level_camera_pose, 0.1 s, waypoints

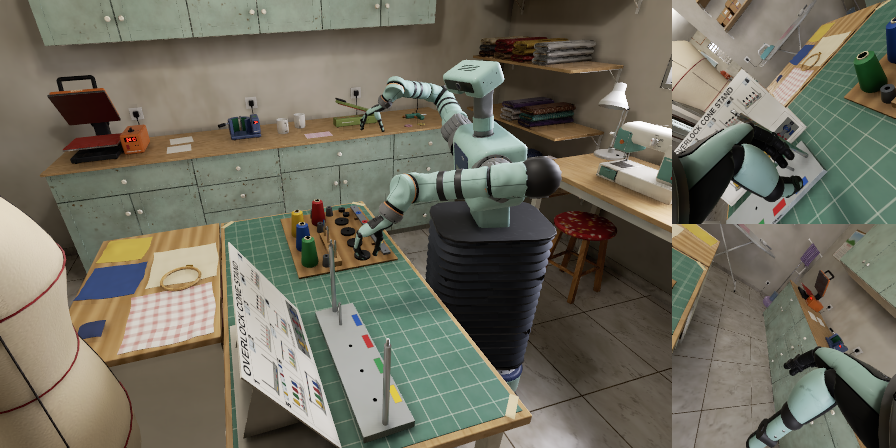R 142 466 1712, 0 100 0, -89 0 45, 81, tips 13 -10 103, 18 89 104, 3 90 105. L 64 570 869, -1 100 -1, 96 1 29, 20, tips 13 -23 104, 21 -56 105, 6 -56 105. Base. Camera 1607, -2 48 88, 100 4 0
R535616678500600500411500545081t500500500i500500500m500500500 L516643467499600499596501529020t500500500i500500500m500500500 B500500500

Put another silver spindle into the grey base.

R535616678500600500410500544081 L515644480500600500596500528020i499500500 B501501500
